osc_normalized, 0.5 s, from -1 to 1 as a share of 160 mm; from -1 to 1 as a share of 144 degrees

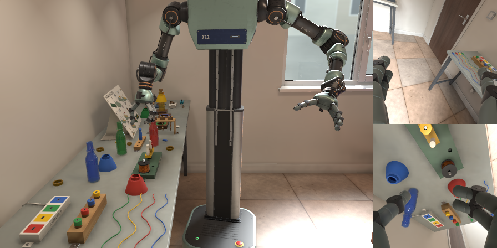R 376 -322 218, 30 -8 -95, 29 96 1, 60, tips 0 -46 144, 12 32 132, -12 33 133. L 467 382 301, 88 -37 -29, -28 -91 32, 126, tips 0 75 145, 12 -74 147, -12 -74 147. Base. Camera 1547 160 577, -93 -22 -28, -22 97 -2

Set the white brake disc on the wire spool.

[-0.025, -0.009, 0.042, 0.001, 0.001, -0.002, 0.30, 0.000, 0.049, -0.033, 0.000, -0.020, -0.004, 0.000, -0.021, -0.008, 0.003, 0.001, -0.001, 0.000, 0.000, 0.000, -1.00, 0.000, 0.000, 0.000, 0.000, 0.000, 0.000, 0.000, 0.000, 0.000, 0.000, 0.000, 0.000]
